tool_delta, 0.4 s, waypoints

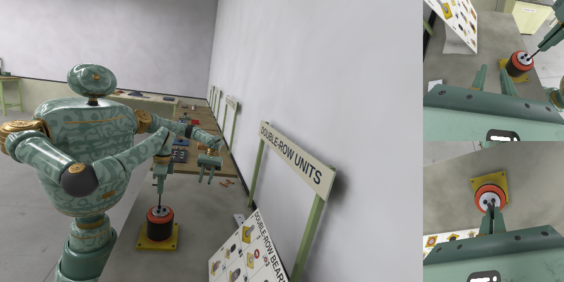R -145 453 751, 0 100 0, -9 0 100, 5. L 27 443 850, -15 57 -80, -98 1 20, 30. Base. Camera 667, 4 29 96, 99 -13 0

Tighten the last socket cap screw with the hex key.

R499500500500500395495 L500500500500500500500 B500500500
